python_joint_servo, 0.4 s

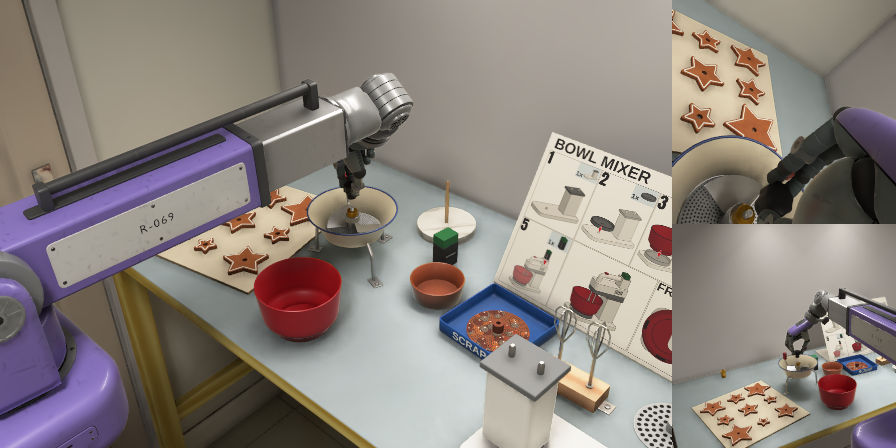R joints 7 91 119 37 -81 -78, 677 40 1014, 2 1 -100, 36 93 2, 19, tips 16 31 121, 23 65 123, 6 64 123, -8 28 65, -17 31 57. Torso joints 698. Base. Camera -107 -759 1683, 57 61 -56, 71 -71 -5
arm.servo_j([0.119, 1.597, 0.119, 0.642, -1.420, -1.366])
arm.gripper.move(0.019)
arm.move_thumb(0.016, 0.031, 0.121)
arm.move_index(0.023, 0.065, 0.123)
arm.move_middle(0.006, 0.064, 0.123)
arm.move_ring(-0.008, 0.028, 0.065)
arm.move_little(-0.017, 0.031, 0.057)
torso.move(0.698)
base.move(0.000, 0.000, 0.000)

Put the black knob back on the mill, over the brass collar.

arm.servo_j([0.119, 1.577, 0.123, 0.636, -1.430, -1.380])
arm.gripper.move(0.004)
arm.move_thumb(0.016, 0.041, 0.118)
arm.move_index(0.022, 0.058, 0.121)
arm.move_middle(0.006, 0.058, 0.120)
arm.move_ring(-0.008, 0.028, 0.063)
arm.move_little(-0.016, 0.031, 0.057)
